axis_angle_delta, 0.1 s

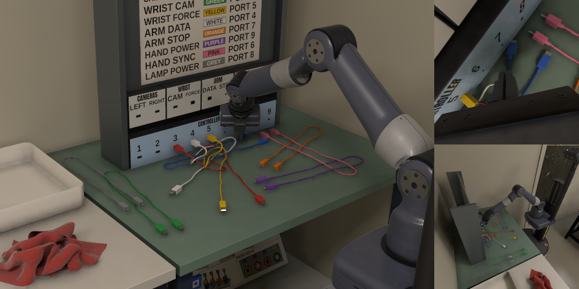R 746 -71 34, 41 -34 -85, -62 -79 1, 2. Base. Camera -600 1119 795, 71 -58 -40, -63 -78 2

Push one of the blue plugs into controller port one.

position: -2.4 1.3 0.6; rotation: -0.15 -0.96 0.23 0.1; gripper: 0.0
base: 0.0 0.0 0.0
